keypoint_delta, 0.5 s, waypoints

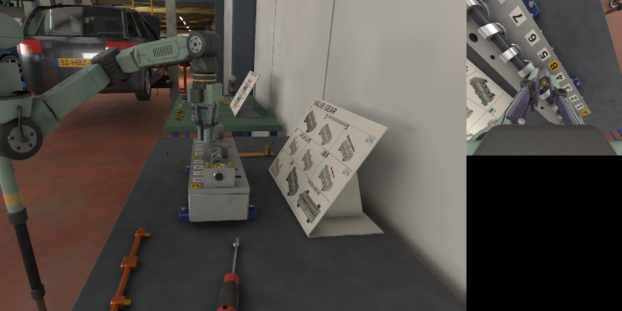R -77 237 860, 0 100 0, -87 0 50, 16. Base. Camera 418, 1 33 94, 100 -2 0

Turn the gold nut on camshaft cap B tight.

R500502500500499500500499500 B500500500
